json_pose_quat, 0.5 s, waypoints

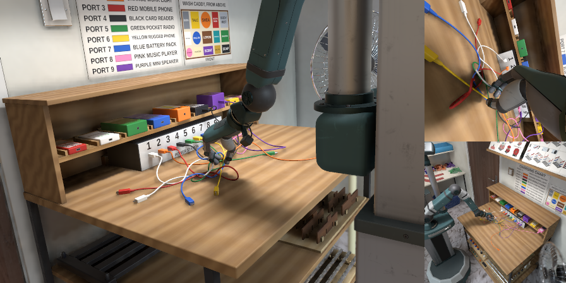R 200 593 819, 40 21 -89, -26 96 11, 11, tips 15 34 123, 24 61 125, 6 61 124. Base. Camera -554 8 1117, 75 61 -25, 61 -79 -8
{"arm": {"position": [0.200, 0.593, 0.819], "rotation": [0.217, -0.114, 0.966, 0.081], "gripper": 0.011, "thumb": [0.015, 0.034, 0.123], "index": [0.024, 0.061, 0.125], "middle": [0.006, 0.061, 0.124]}, "base": [0.000, 0.000, 0.000]}

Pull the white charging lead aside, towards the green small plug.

{"arm": {"position": [0.197, 0.598, 0.796], "rotation": [0.216, -0.118, 0.966, 0.082], "gripper": 0.006, "thumb": [0.016, 0.033, 0.125], "index": [0.023, 0.061, 0.126], "middle": [0.006, 0.061, 0.125]}}
